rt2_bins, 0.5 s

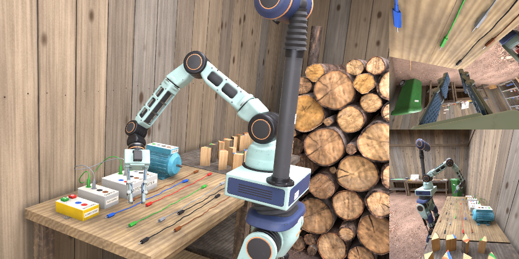R 397 258 122, -45 50 -74, -73 -69 -2, 31. Base. Camera -438 1335 646, 49 -85 -19, -86 -51 6

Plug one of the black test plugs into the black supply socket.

0 91 147 125 140 139 60 198 128 128 128
